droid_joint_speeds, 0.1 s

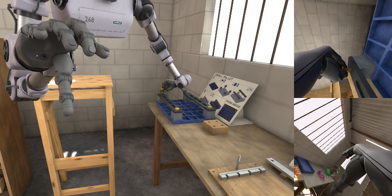R joints -15 10 136 0 -29 0, 484 -289 425, 83 -6 -56, 56 16 81, 96, tips 15 -12 123, 26 105 124, 5 106 125, -16 106 122, -40 102 103. L joints -42 52 66 52 -99 103, -141 629 110, -54 -59 -60, 78 -62 -9, 3, tips 15 -36 124, 21 -57 126, 5 -50 125, -12 -43 56, -28 -40 51. Torso joints 643. Base. Camera 722 -386 482, -68 67 -31, 69 72 3

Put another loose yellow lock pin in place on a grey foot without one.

[0.00, 0.01, 0.00, 0.00, 0.00, 0.01, 0.00, 0.000, 0.000, 0.000, 0.000, 0.000, 0.000, 0.000, 0.000, 0.000, 0.000, 0.000, 0.000, 0.000, 0.000, 0.000, 0.00, 0.00, 0.00, 0.00, 0.00, 0.00, 0.96, 0.000, 0.000, 0.000, 0.002, -0.017, 0.004, 0.000, -0.017, 0.002, 0.000, 0.000, 0.000, 0.000, 0.000, 0.000, 0.000, 0.000, 0.000, 0.00]
